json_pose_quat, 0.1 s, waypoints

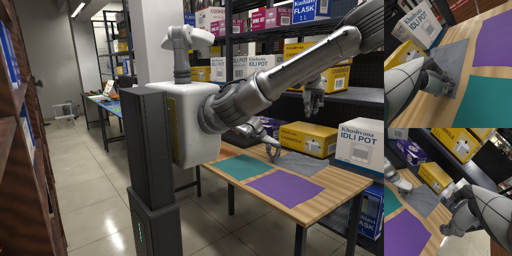R 555 -191 340, 0 0 -100, 97 25 0, 50, tips 13 18 134, 26 84 135, 7 84 135, -11 43 72. L 637 56 17, 0 -1 -100, -71 70 -1, 0, tips 19 -52 132, 28 -56 136, 7 -47 133, -11 -51 132. Base. Camera -399 -779 597, 50 82 -28, 84 -54 -6
{"right": {"position": [0.555, -0.191, 0.340], "rotation": [0.002, -0.612, -0.790, 0.001], "gripper": 0.050, "thumb": [0.013, 0.018, 0.134], "index": [0.026, 0.084, 0.135], "middle": [0.007, 0.084, 0.135], "ring": [-0.011, 0.043, 0.072]}, "left": {"position": [0.637, 0.056, 0.017], "rotation": [0.000, -0.385, 0.923, -0.004], "gripper": 0.000, "thumb": [0.019, -0.052, 0.132], "index": [0.028, -0.056, 0.136], "middle": [0.007, -0.047, 0.133], "ring": [-0.011, -0.051, 0.132]}, "base": [0.000, 0.000, 0.000]}

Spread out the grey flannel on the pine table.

{"right": {"position": [0.556, -0.192, 0.340], "rotation": [0.001, -0.612, -0.791, 0.003], "gripper": 0.069, "thumb": [0.011, 0.004, 0.135], "index": [0.025, 0.099, 0.137], "middle": [0.007, 0.096, 0.136], "ring": [-0.011, 0.047, 0.095]}, "left": {"position": [0.637, 0.058, 0.014], "rotation": [0.002, -0.384, 0.923, 0.001], "thumb": [0.023, -0.083, 0.114], "index": [0.019, -0.031, 0.124], "middle": [0.005, -0.040, 0.129]}, "base": [0.000, -0.001, 0.000]}
